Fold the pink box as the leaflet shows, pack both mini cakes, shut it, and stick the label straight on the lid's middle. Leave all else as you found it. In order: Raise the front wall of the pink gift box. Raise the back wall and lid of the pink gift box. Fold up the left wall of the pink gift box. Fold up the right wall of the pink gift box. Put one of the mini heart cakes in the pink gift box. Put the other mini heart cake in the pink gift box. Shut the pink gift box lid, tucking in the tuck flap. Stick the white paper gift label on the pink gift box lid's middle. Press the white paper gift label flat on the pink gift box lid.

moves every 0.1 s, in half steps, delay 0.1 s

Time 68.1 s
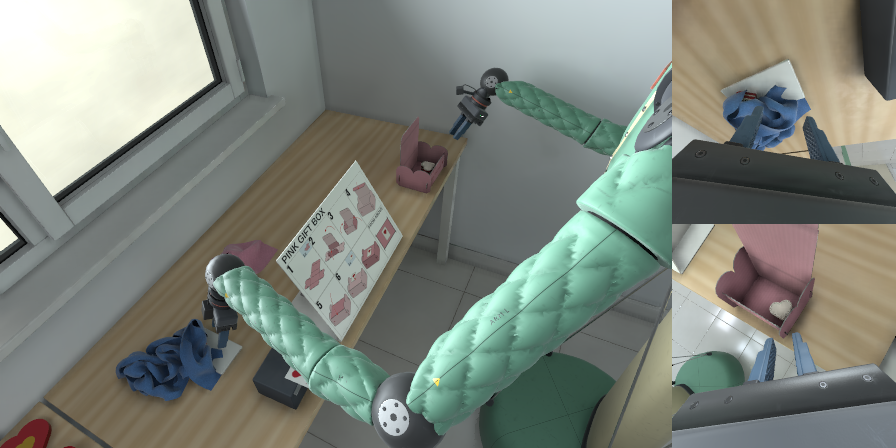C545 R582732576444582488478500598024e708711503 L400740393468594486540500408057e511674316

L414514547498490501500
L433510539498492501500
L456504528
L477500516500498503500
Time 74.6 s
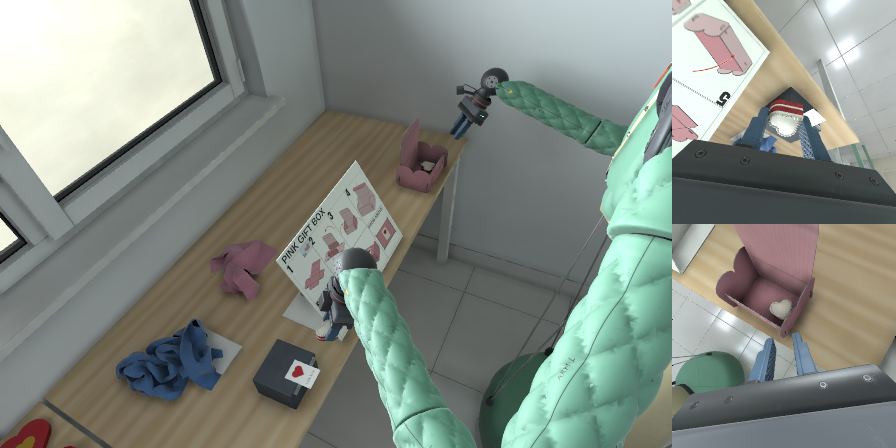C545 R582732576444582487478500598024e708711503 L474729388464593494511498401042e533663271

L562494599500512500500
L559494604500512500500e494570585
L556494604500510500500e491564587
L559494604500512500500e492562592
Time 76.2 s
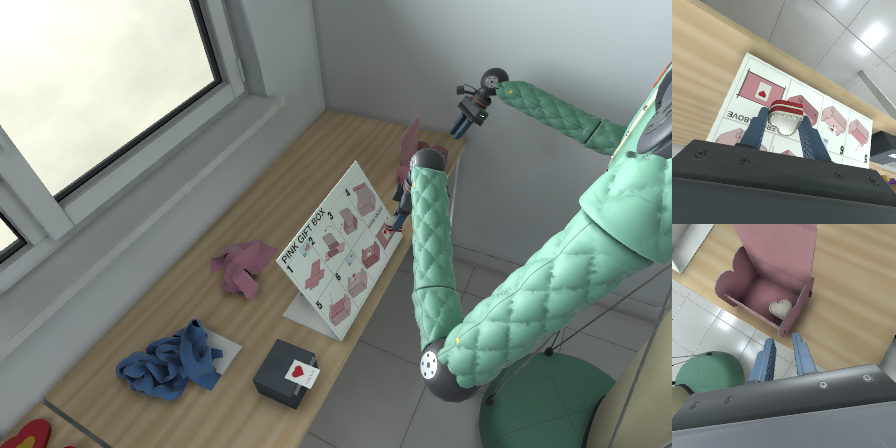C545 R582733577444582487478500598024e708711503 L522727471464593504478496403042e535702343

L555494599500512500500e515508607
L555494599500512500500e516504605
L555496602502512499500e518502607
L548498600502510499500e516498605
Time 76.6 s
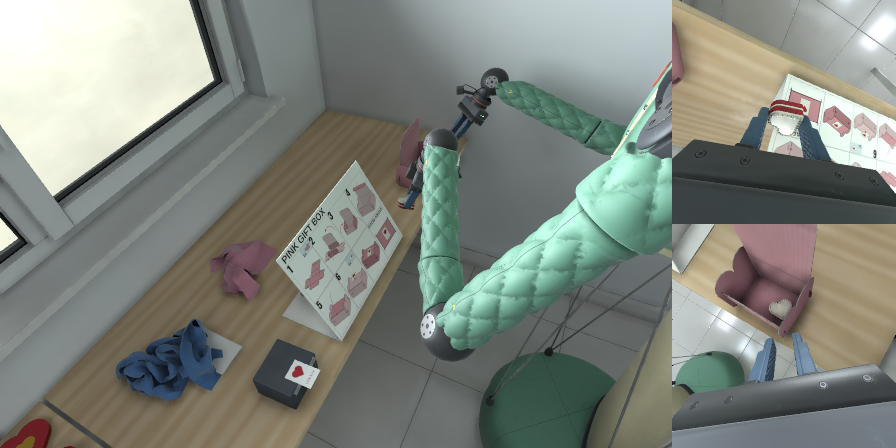C545 R582732577444582487478500598024e708711503 L533727493464593507470495405042e539704364

L542502605500512500500e518492607
L536504610500512500500e517486610
L529508608500512500500e516482605
L526510608502512499500e518480604
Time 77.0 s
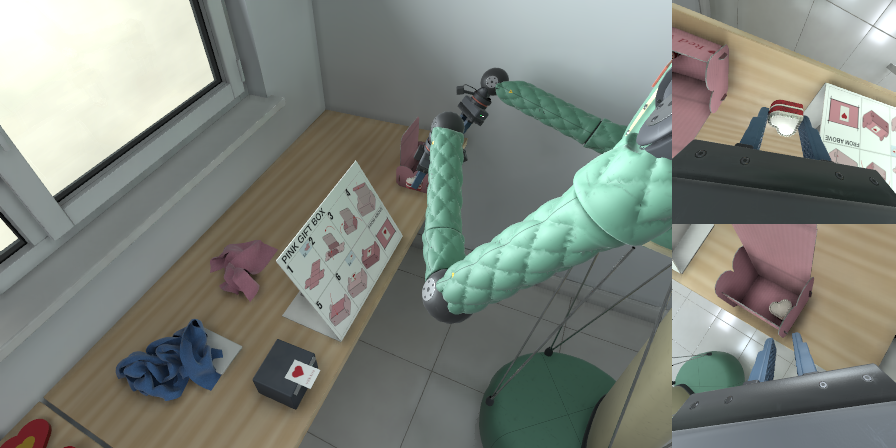C545 R582732577444582487478500598024e708711503 L541728515465593509462495407042e542703385

L524508609502512499500e522476603
L526508608502512499500e525472603
L526508608501512502500e525466603
L524510602501512502500
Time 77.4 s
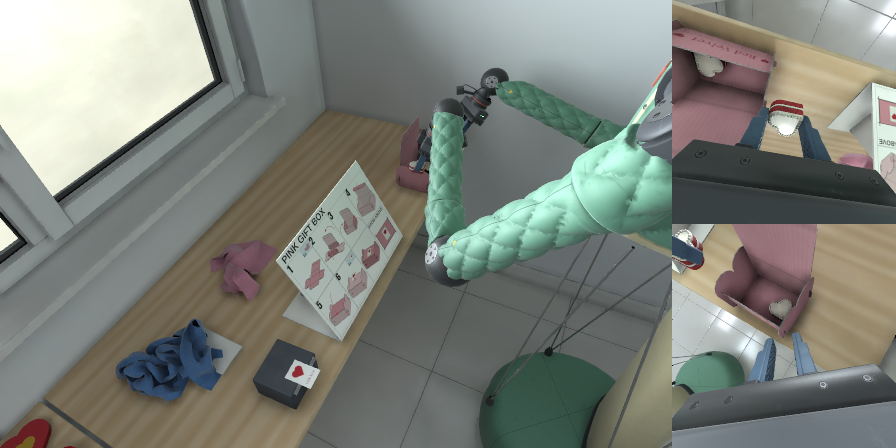C545 R582732577444582487478500598024e708711503 L547731538466593511455495411042e547698405

L518506586502510499500
L513502557502506499500
L507500531
L503498513501502502500
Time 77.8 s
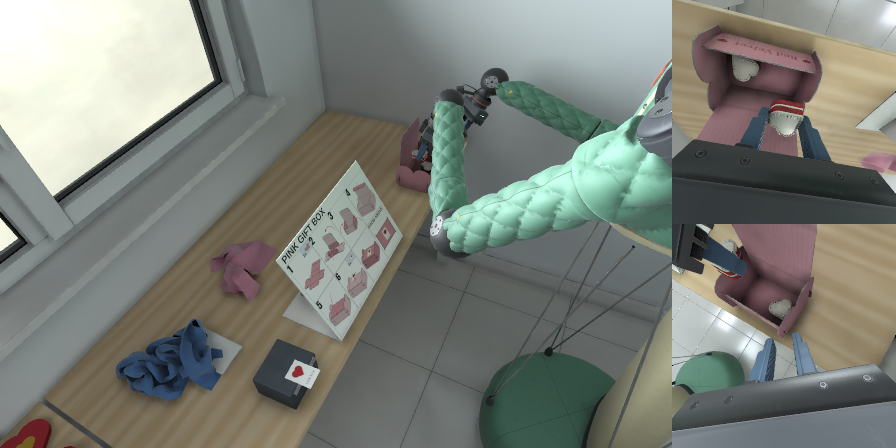C545 R582733577444582487478500598024e708711503 L551733554467593513450494414042e552693421

hold
hold
hold
L502496499
hold
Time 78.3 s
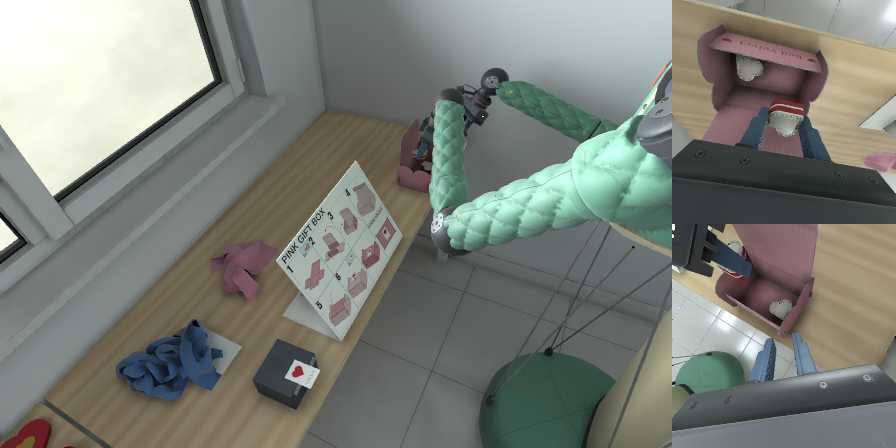C545 R582732577444582487478500598024e708711503 L551733555466593514449494414042e552692423

L500496497
hold
hold
hold
L499512496
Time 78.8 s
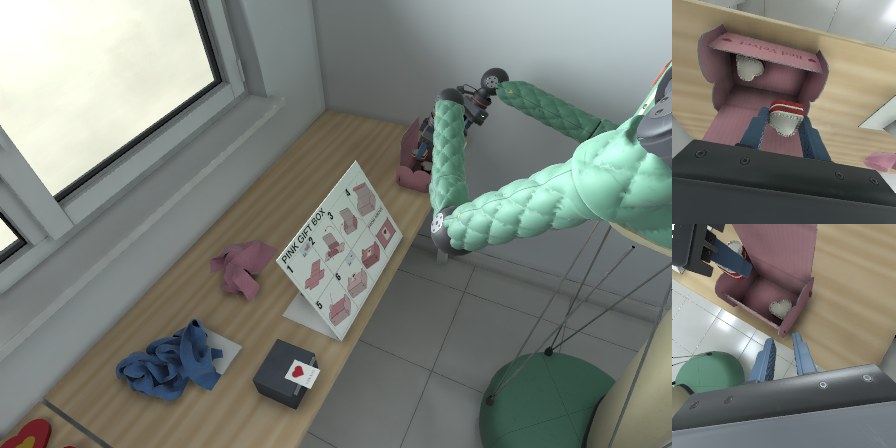C545 R582732577444582487478500598024e708711503 L551733556466593514449494414042e552692423

L499532496
L501560494
L503576495e517506505
L503584495e518504506
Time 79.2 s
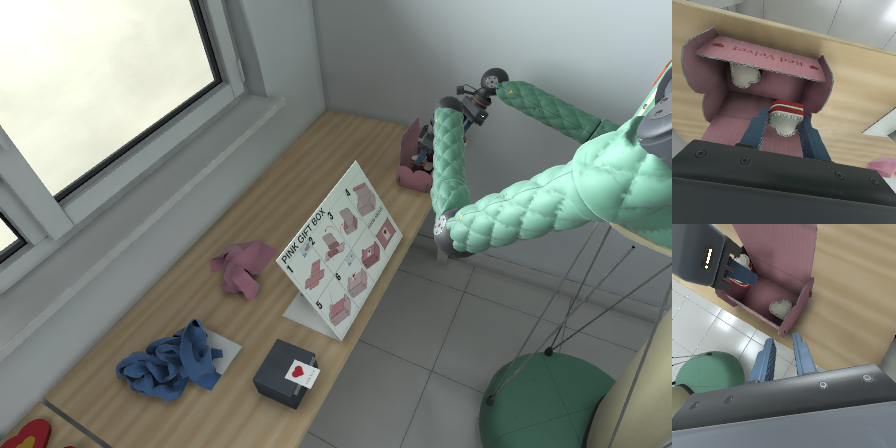C545 R582732577444582487478500598024e708711503 L550742555466593514449494414042e554693422

L499576496e519502510
L500564497e520502512
L500548497502500499500e516502513
L500528497
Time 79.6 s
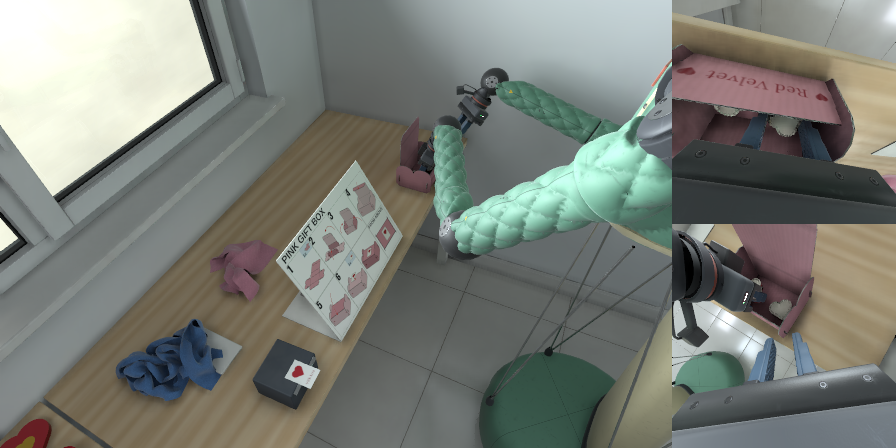C545 R582732577444582487478500598024e708711503 L551757555466593514449494414042e557695421

L499514496
L500504497
hold
hold
R500496497500500500497 L500498497500500500515
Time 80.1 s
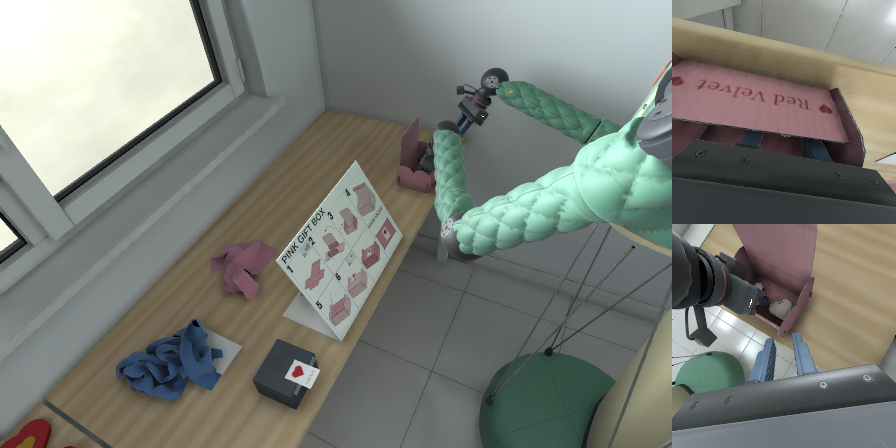C545 R582732577444582487478500598024e708711503 L550761555467593514449495414042e558696421

hold
hold
hold
L500490497
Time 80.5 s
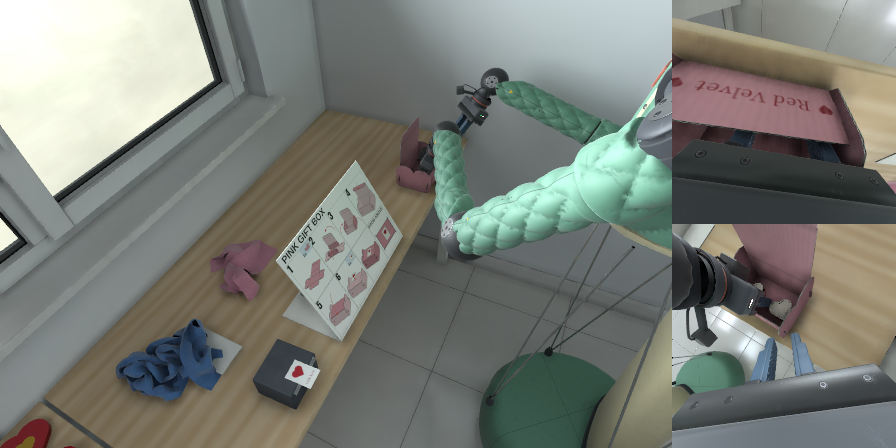C545 R582732577444582487478500598021e708711503 L550761555467593514449495414057e558696421

L500482497
L500466497
L502448499
L500428497
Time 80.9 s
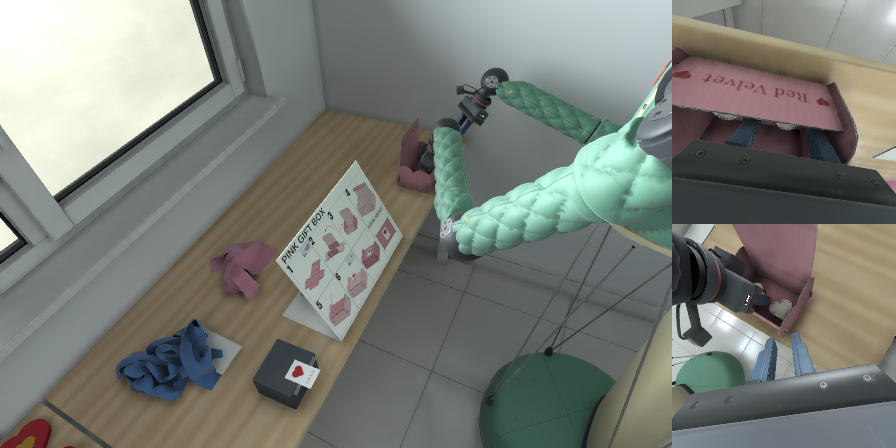C545 R582732577444582487478500598021e708711503 L550757555467593514449495414057e558696421

L502410499500498500500e481482515
R497498500500498500500 L502408496500494497500
R494496502502494499500 L502416496501490494500
R489496506502490499500 L504434492501482492500
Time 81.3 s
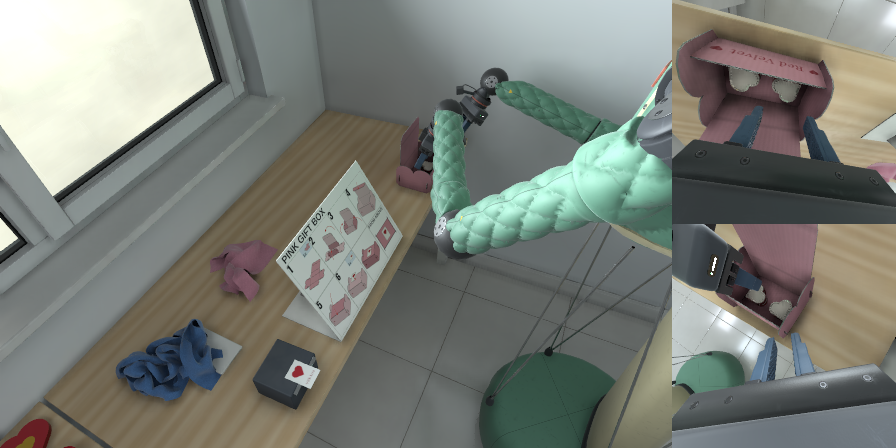C545 R582732577444582487477500597021e708711503 L551740555468594514452496413057e554694421

R486496509502486499500 L508448491502474490500
R484496508500484500500 L510464487503470487500
R481494508502482499500 L510470487504468486500
R479494509502482499500 L509472485504464486500
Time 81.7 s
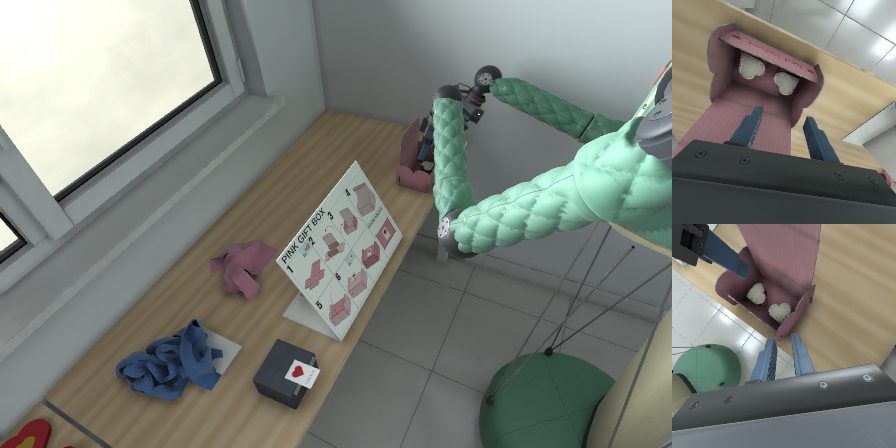C545 R579732579447583482468500595021e705709509 L552730553473596510468501405057e557695422

R480494511502482499500 L509474485504464486500e524502514
R480496511502482499500 L510472487503466485500
R480496511502482499500e461488534 L508472488503466485500
R480496511502482499500 L510474490503464485500
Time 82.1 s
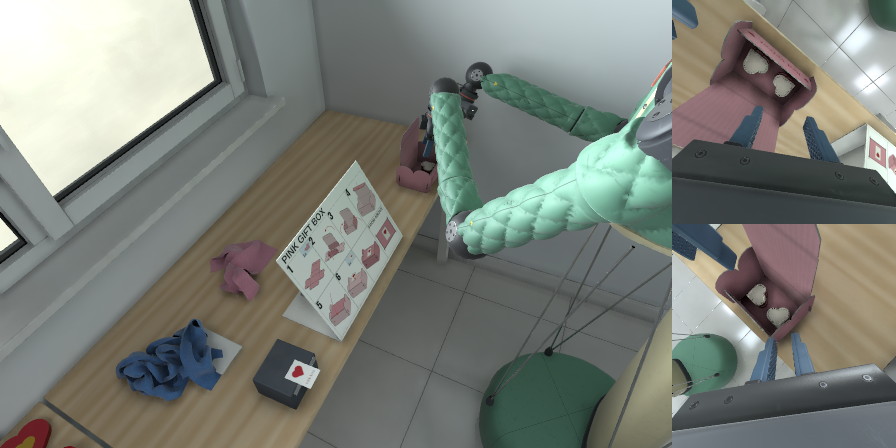C545 R574732582450583476455499589021e701706516 L554725551482598507493505400057e562696423

R480494511502482499500 L508474491504466486500
R480494511502482499500 L507474496504466486500
R480494511502482499500 L505478503504466486500e519492523
R480494511502482499500 L502480512504464486500e500482526
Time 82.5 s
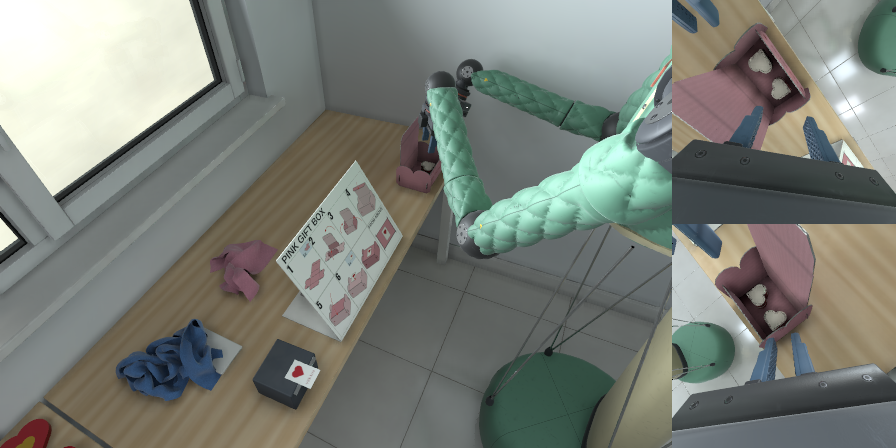C545 R571732584455584470444499583021e695703523 L555721550490599506518507402057e568698424

R480494511502482499500 L497480518506464485500e484476528
R480496511502482499500 L495482519505466483500e480474526
R480496511502482499500 L497482518505466483500e480476526
R482494510502482499500 L498480520504466486500e480476526
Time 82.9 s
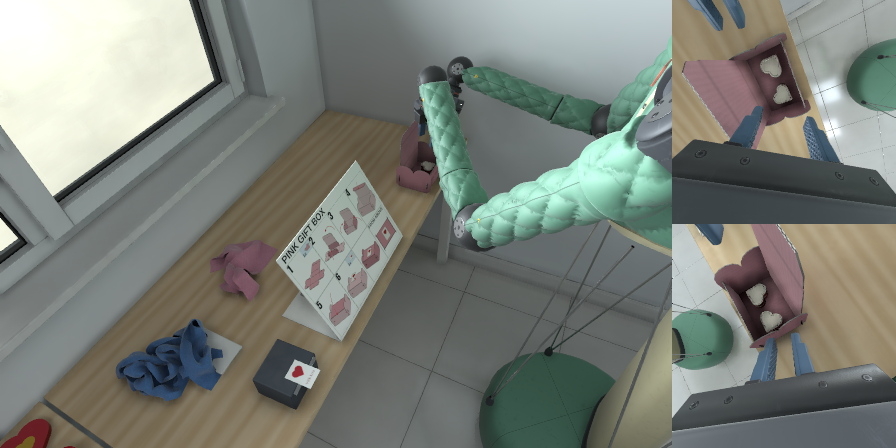C545 R566732587459585465434499575021e689700529 L555718554500600507542507410057e567696427

R481494508502482499500 L498480520504466486500e479476525
R479494506502482499500 L498482520504466486500e479474522
R478496505502482499500 L495480519506466485500e479474522
R477496503502482499500 L496480521505466483500e481476521
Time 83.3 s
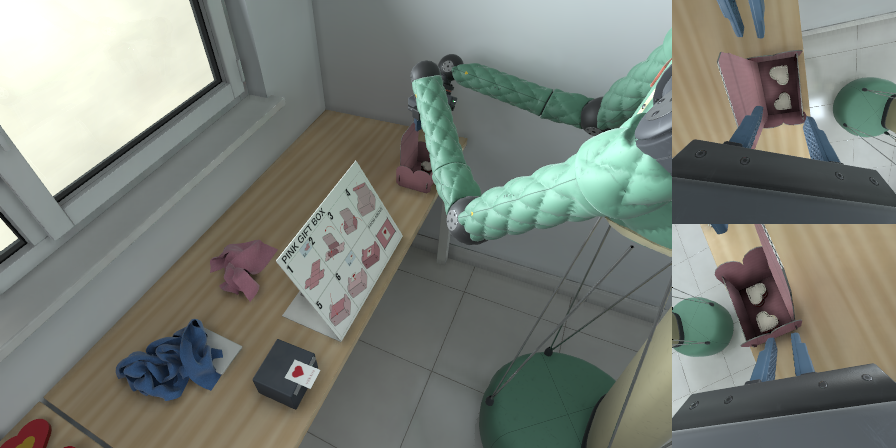C545 R562732590465585461425499566021e683697534 L554715559507599511564504423057e563692430

R477496503502482499500 L496482521505466483500e489480522
R480496504502482499500 L496482521504466486500e505484525
R483494504502484499500 L497482518506470488500e516488523
R486494501502488499500 L499486514504478489500e515490521
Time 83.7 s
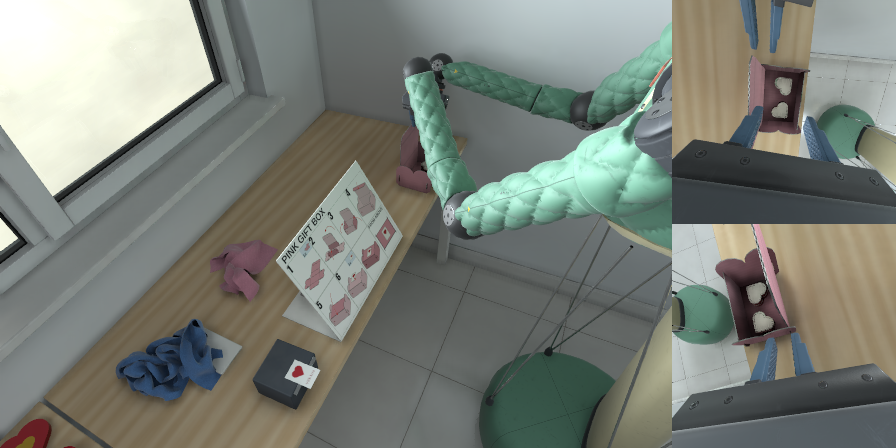C545 R557732591471586457417500556021e676693538 L553712564515598516580498441057e562690433

R492496499502492499500 L499488508502484493500
R496496498 L500492503500490497500
R497496500500498500500 L500494500502496499500
R499496498500498500500 L500496497502498499500
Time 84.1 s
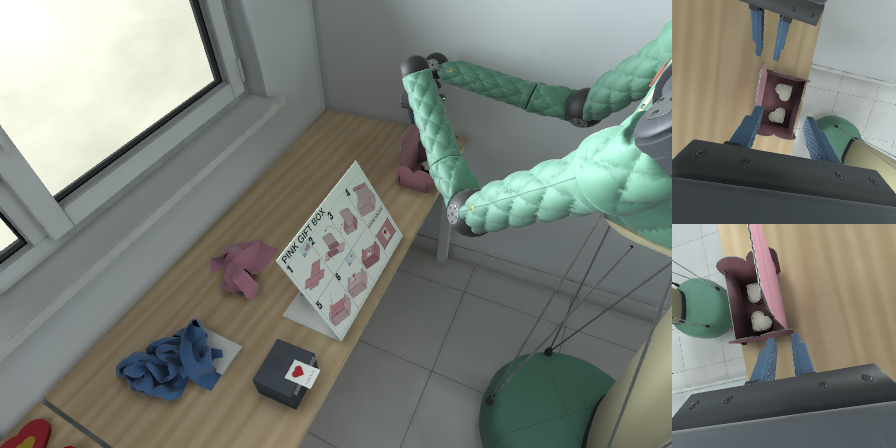C545 R556732591474586457414500551021e673692540 L553710566517597519586495449057e564690434

L500496497
hold
R500496497
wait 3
R499494496
R498494494 L501498494
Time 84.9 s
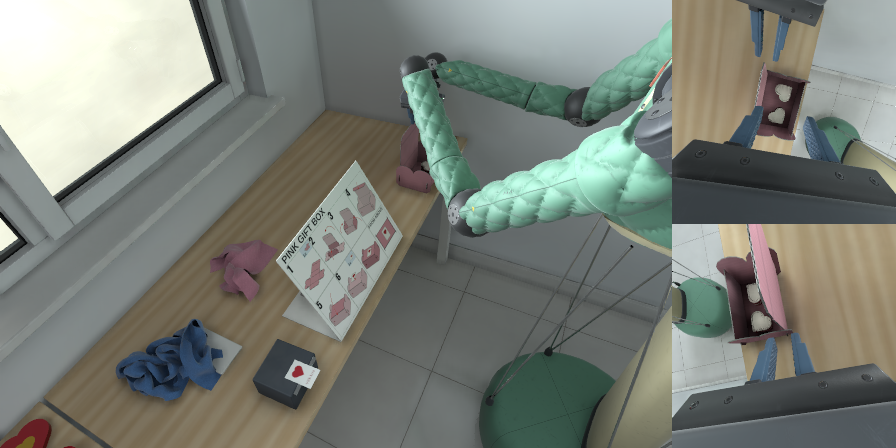C545 R555732591474586456414500551021e672691541 L553710566518596520586494450057e565690434

hold
hold
hold
R497500490495500507500 L500496497500500500480
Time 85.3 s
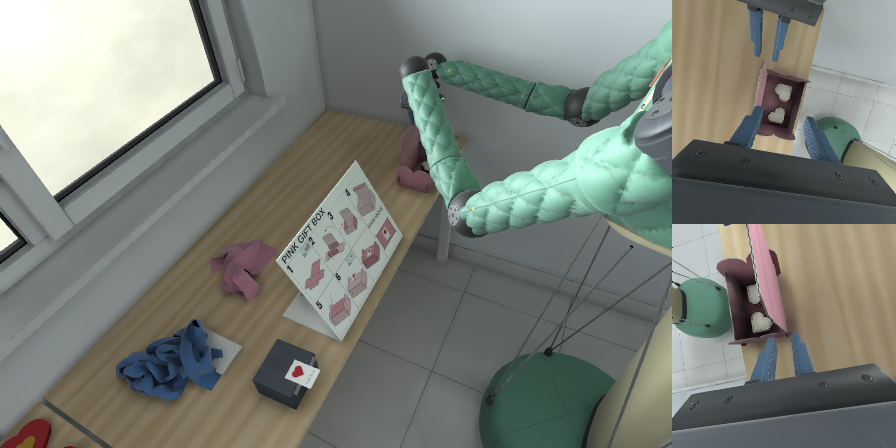C545 R555731591474586456414500551021e672691540 L553710566518596520586494450057e565690434

R492506481489500512500
R483514467480500516500
R477518459472498520500
R476518458470498520500e455518470 L500496497
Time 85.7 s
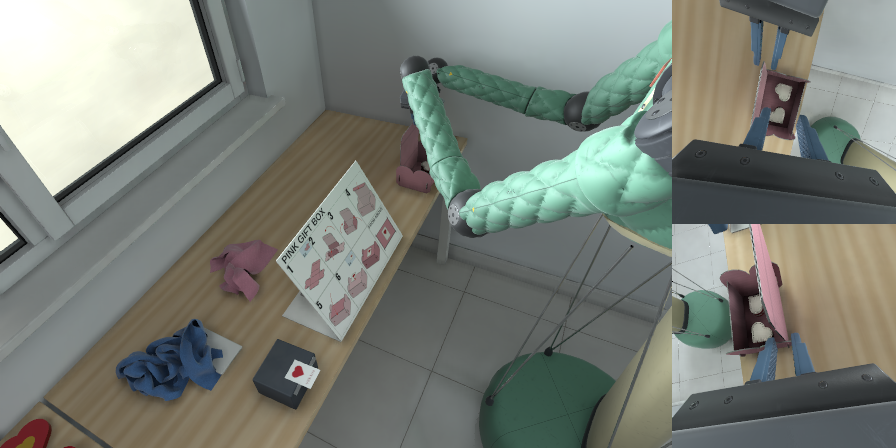C545 R552734587467579448414498551021e671694538 L553710566518596520586494450037e565690434

R479518458470498520500
R482512465476500515500
R489506478485500510500
R494502487491500505500
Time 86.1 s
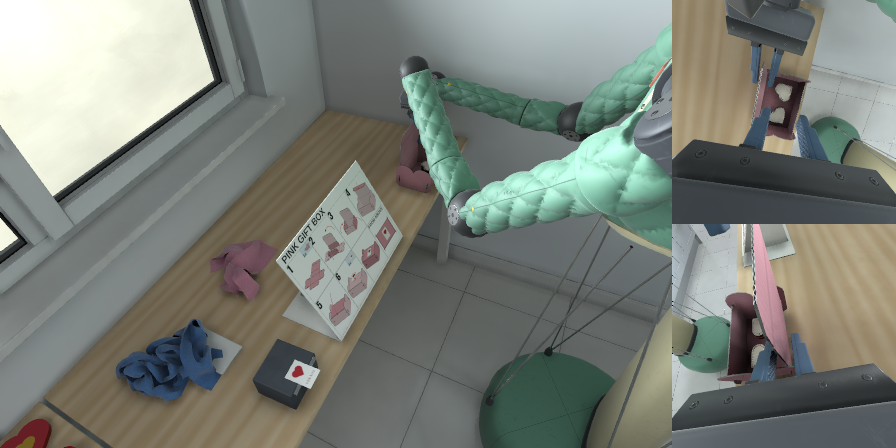C545 R548737580459563434414497550021e666698531 L553710566518596520586494450037e565690434

hold
R499496496498500501500
hold
hold
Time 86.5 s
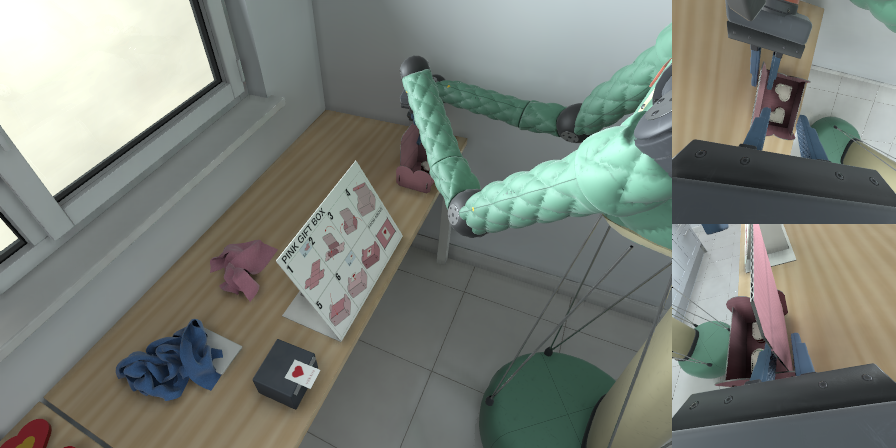C545 R548738579458560432414497550021e665698531 L553710566518596520586494450037e565690434

R500496497500500500479
hold
hold
hold
R502498496501500502500
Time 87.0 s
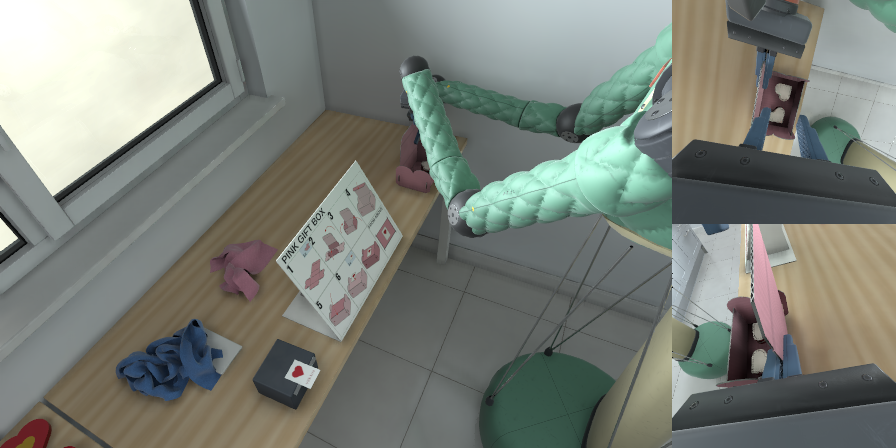C545 R548738579458560432414497550001e665698530 L553710566518596520586494450037e565690434

R502498496505500506500 L500498497499500498500
R505498496509500511500 L502500496498500494500
R508498494514500520500 L503502497495500491500e491482518
R509500492518500529500 L505504496494500489500e482476520
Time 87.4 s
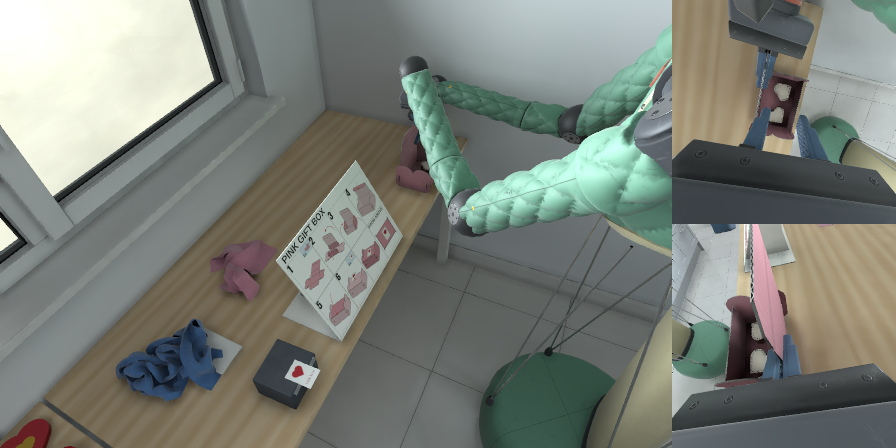C545 R548738579456560433414492550001e666699530 L553711566519596519586492450037e565690434

R511502491521500532500 L503502497493500488500e478474521
R511502491521500532500 L503504495493500485500e480474519
R511502491521500532500 L502504496493500485500e480476519
R508504491521500532500 L502504496493500488500e481474521
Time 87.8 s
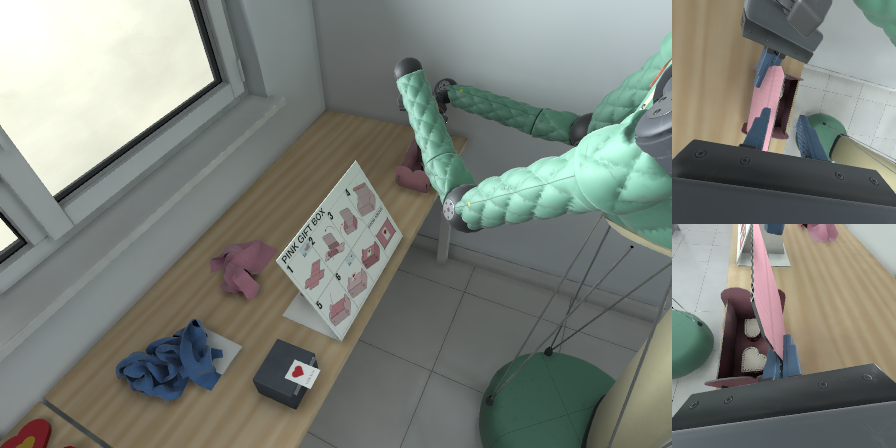C545 R550739578442557441419467548001e674704523 L554712566528595514585482450037e562687436

R508504491520500530500 L503508497494500489500e482476520
R508504494518500529500 L505516496494500489500e485478517
R508502494515498524500 L502530496496500493500e493484513
R505502493512498518500 L502542496499500496500e502490512
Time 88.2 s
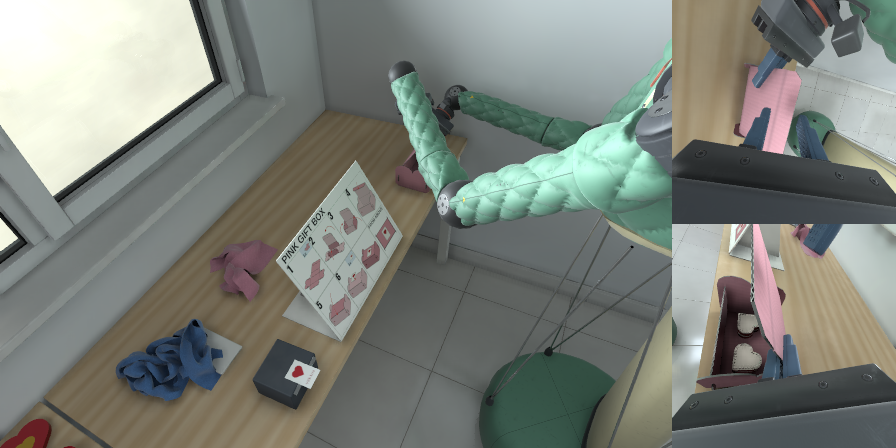C545 R551740577430550448429444542001e680708516 L554715565535593509583473452037e558685437

R503500495508500509500 L503544495e506496508
R502498496504500505500 L509538492e508500506
R500498497 L511532491
L512530490500500500500
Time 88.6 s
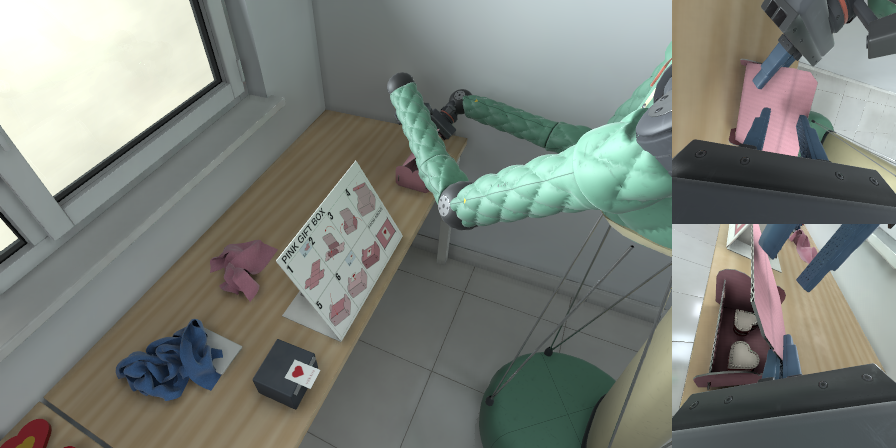C545 R552740576426546451434436539001e682710512 L555724565537592508583471452037e559686436

L506532492
L502536496
L494530499
L493522501
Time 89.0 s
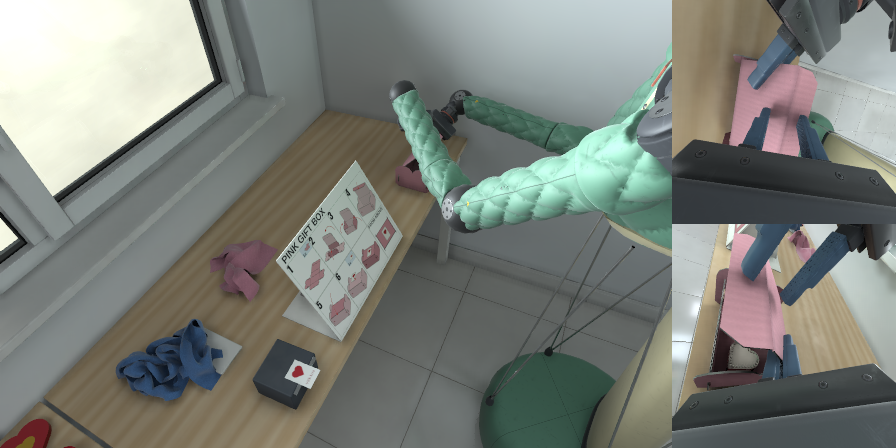C545 R552740576426545451435435539001e681710512 L556730564538592508582470452038e561687435

hold
hold
hold
R500496497500500497513
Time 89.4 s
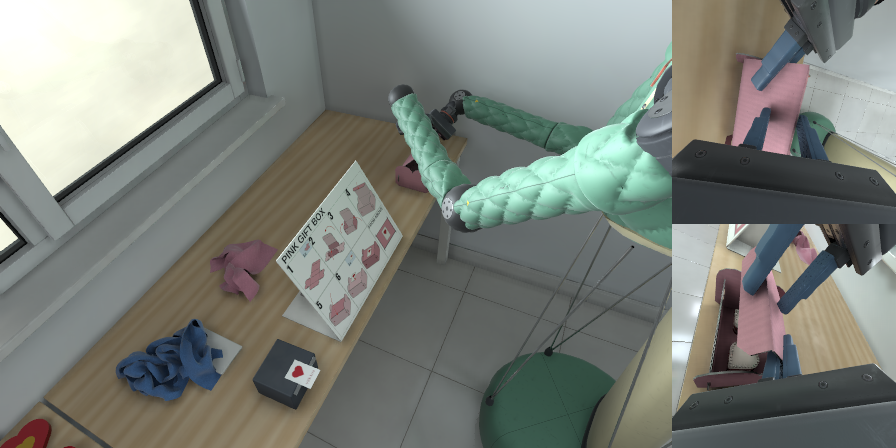C545 R552740576426545450434435539001e681710512 L556733565538592508582470452038e561687436

hold
hold
hold
hold
hold
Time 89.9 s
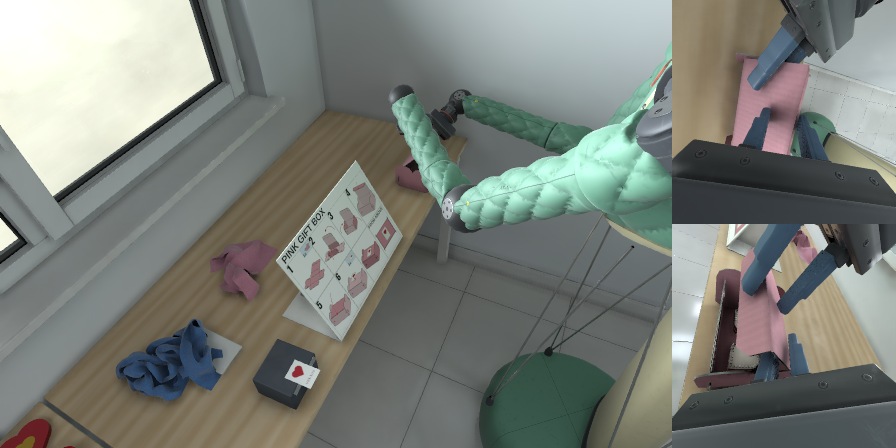C545 R552740576426546450434436539014e681710512 L556733565538592508583471452038e561687435

R504496502504502499500
R511492507507508496500
R521488516514514491500e519502498
R530484524520520489500e530502496 L500500497
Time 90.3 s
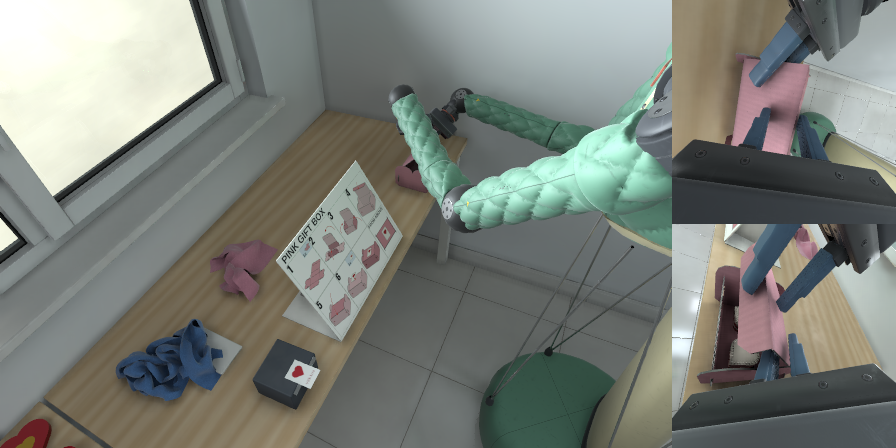C545 R553740578426549455434436539014e683710512 L556733565537592508583471452038e561687435

R532480530523522487500e537498501
R532478530523522484500e535494505
R518480529516514482500
R496484527505502478500
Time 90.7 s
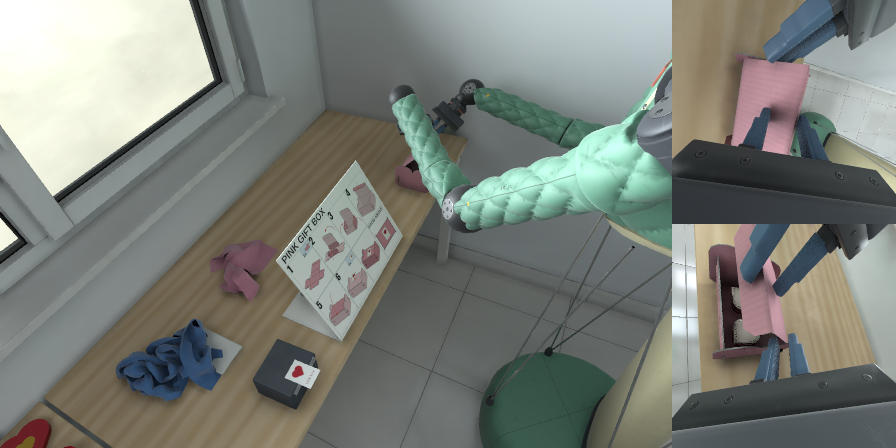C545 R560736584426562474433437539014e692710511 L556733564537592508583471452038e561687435

R475488526494492474500
R463490525487486472500
R461490519483484470500e408454580
R461492516483482470500e399450572
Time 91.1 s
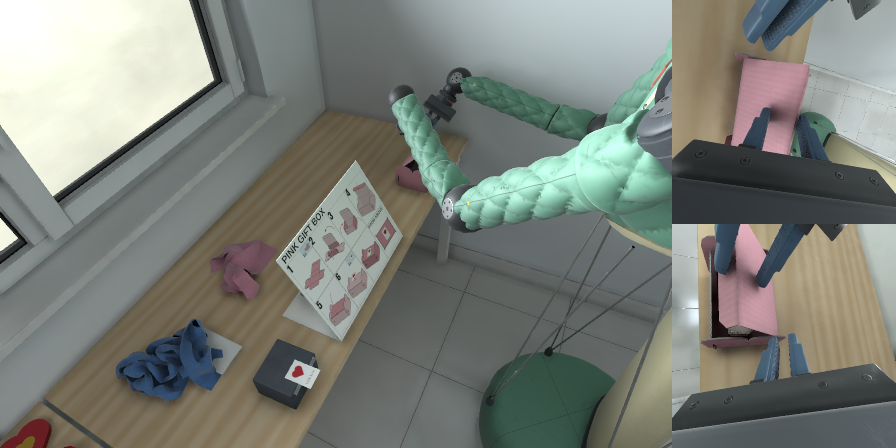C545 R554735589441573467420452537014e685704523 L556733565537592508583471452038e561687436

R461500506483482470500e398450562
R462510495483482470500e395450552
R463520483483482470500e392454542
R462524479483482470500e387452533
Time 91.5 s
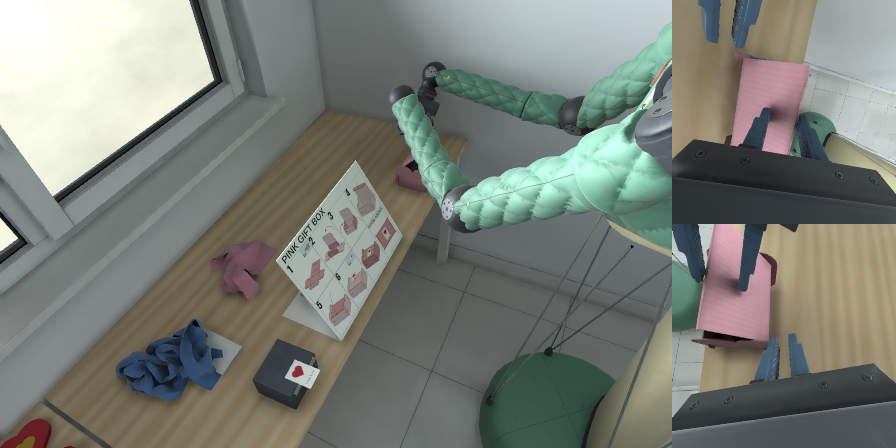C545 R547737591462578450408475531014e667695535 L556733565537592508583471452038e561687435

R463526476484484471500
R467530472486484473500
R479536465491488479500
R491544454496494488500 L500498497501500502500
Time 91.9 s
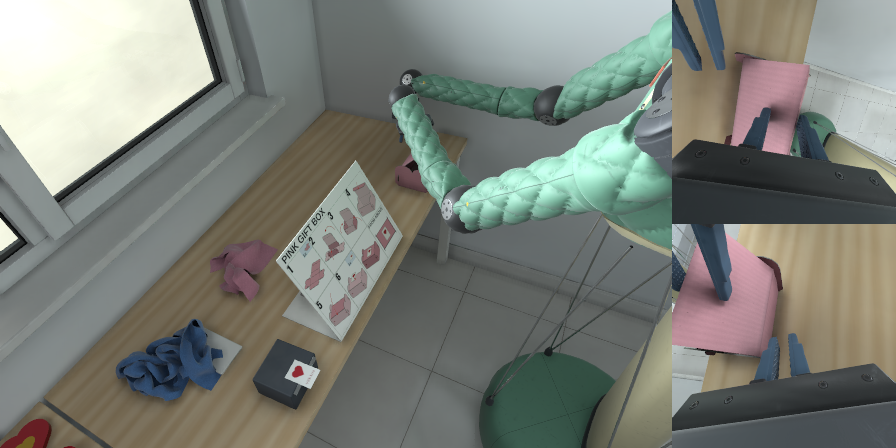C545 R539743586484577438402497521014e649687540 L556733565537592508583471452038e561688435

R505542452499498496500 L502500496504500505500
R514526460 L506502495505500509500
R514512473 L508508494510500515500
R510504487 L509512492513500523500
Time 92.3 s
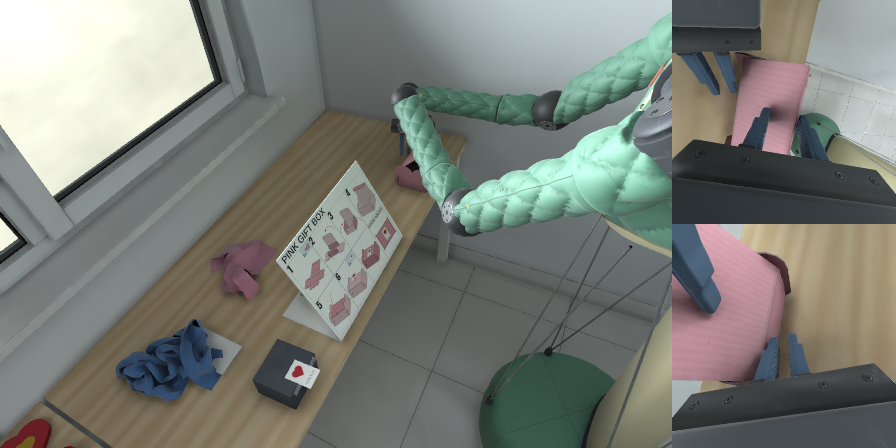C545 R540751578487577437402500520014e647689537 L556734564533594510584476451038e561689434

R506500492 L510520490516500529500
L510520490519500533500e499522467
Re476494496 L511524491521500535500e499524464
L506522492521500535500e501522466
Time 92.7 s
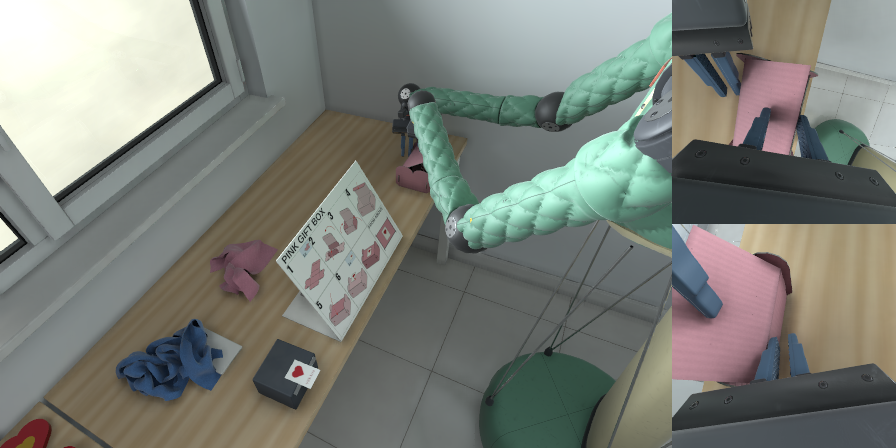C545 R541751577487577437402500520014e649690536 L558738563514597522586499449038e562695426

L508524494517500530500e504520473
L508522494515500524500e505514481
L506520495
L505514496501500502500
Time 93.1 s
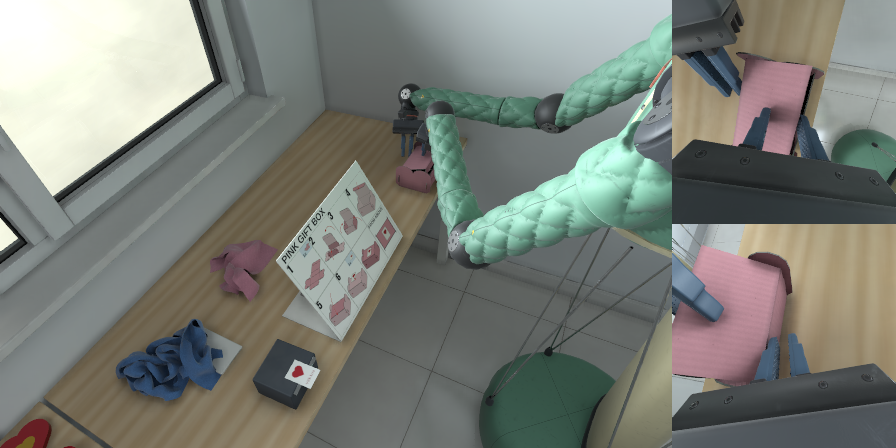C545 R541751577487577437402500520014e649691535 L560742562495594533584521451038e563700418

L500506497498500494500
hold
hold
hold
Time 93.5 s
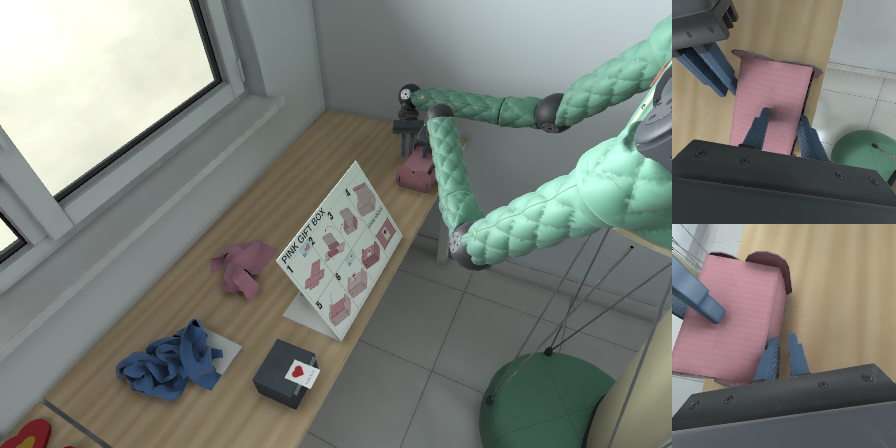C545 R541751577487577437402500520014e649691535 L561744562497595532585519450038e563700417

hold
R494488508 L500502497496500493514
R488476523 L500506497491500486500
R488458539 L499506498488500479500
R494452543 L499502498485500476500
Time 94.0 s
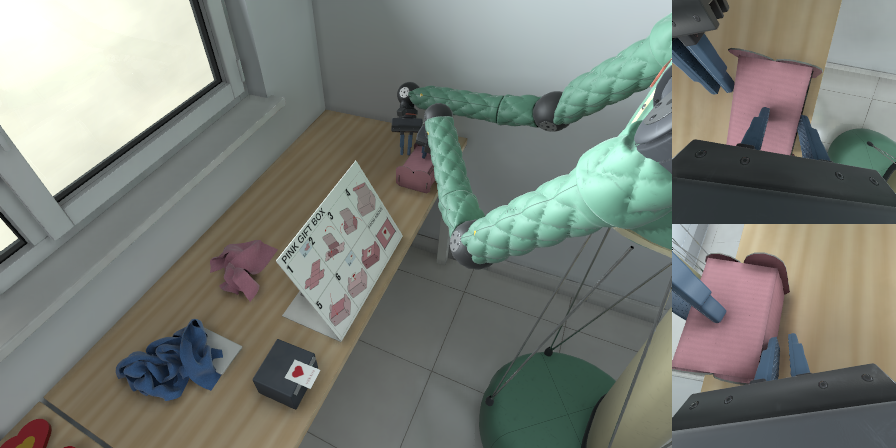C545 R540749579487577437402500520014e647689537 L561745562501596529585514450051e564700419

R497456534 L502498496488500479500
R500474518 L502492496493500488500
R501486504 L502474496498500494500e491484520
L500454497
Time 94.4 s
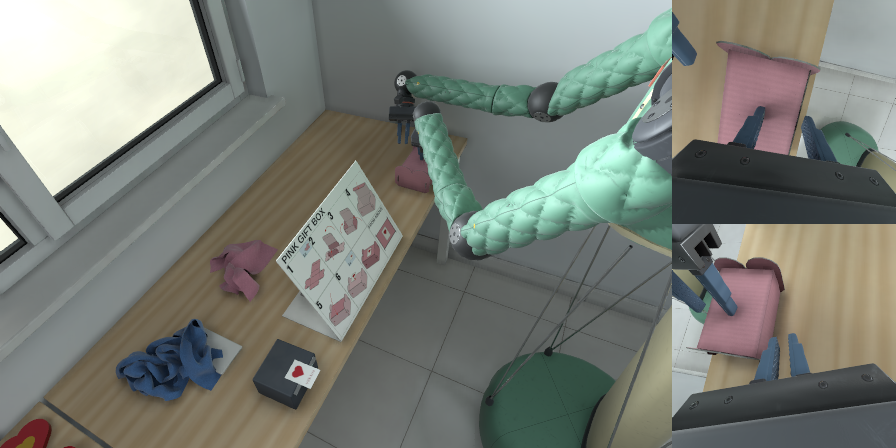C545 R539743587487577437402500520014e644684541 L561745562514597521586499449052e565698423

L500446497
L500450497
L502464499
L500482497
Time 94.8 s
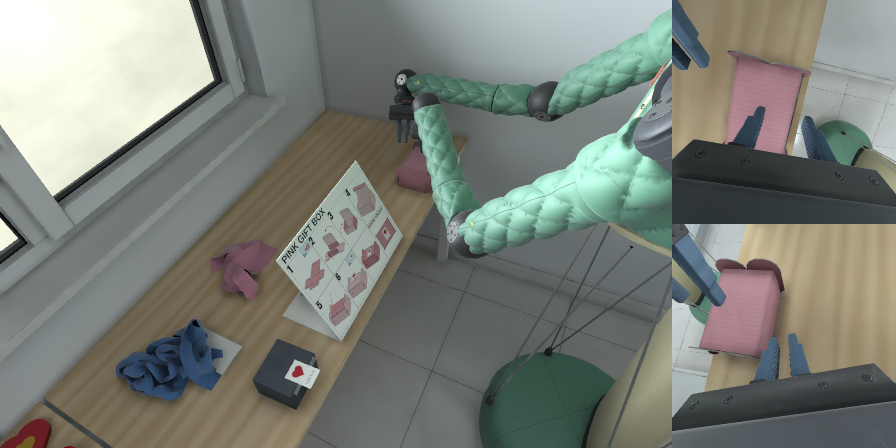C545 R539742587487577437402500520014e644684542 L561736562515596522586498450052e563697423

hold
L500496497
hold
hold
R503496497500500500486 L496494485501500502482
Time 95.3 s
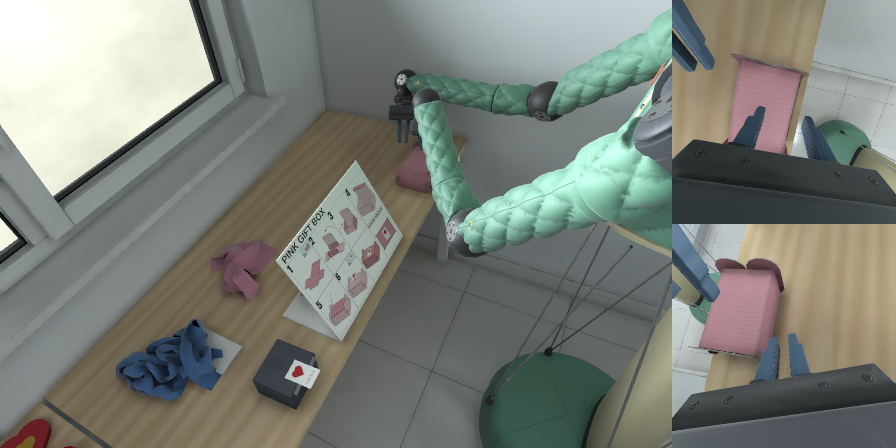C545 R539742587487577437402500520014e644684542 L561734562515597521586498450052e563696424

R503494497500502500500 L489492470501500504500
R503492495500506500500 L481490448504498507500e478512464
R505492493500508500500 L472486430506498511500e472520443
R508492491500510500500 L464482411506498513500e467524424
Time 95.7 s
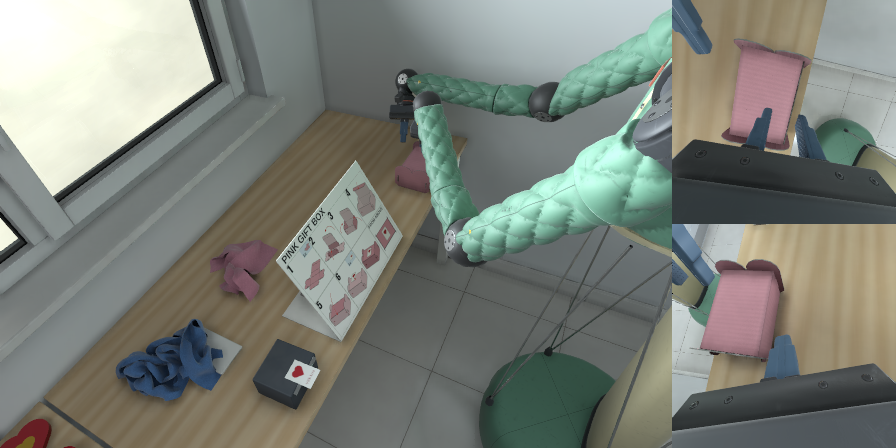C545 R539742587486577437402500522000e645685541 L558733555511597523587502450034e561699418

R506488492500510500500 L460482401507498515500e467526416
R509490492500510500500 L458480395505498516500e465522407
R508490494500512500500 L458482392505498516500e467520403
R509490492500512500500 L456480392507498518500e468514400
